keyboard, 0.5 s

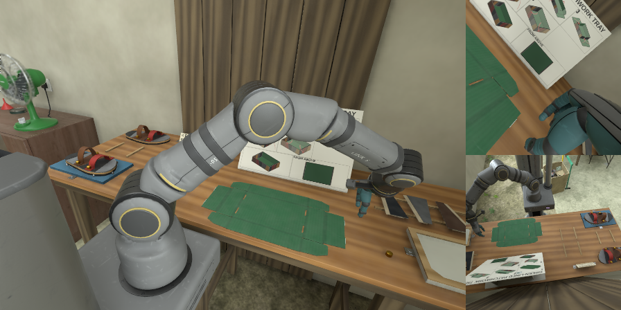R 359 405 500, -1 100 0, 32 0 95, 19, tips 13 17 104, 13 61 105, 5 37 62. Base. Camera 486, 1 45 89, 100 -3 0

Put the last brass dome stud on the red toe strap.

> d36 f32 s54 e5 x1
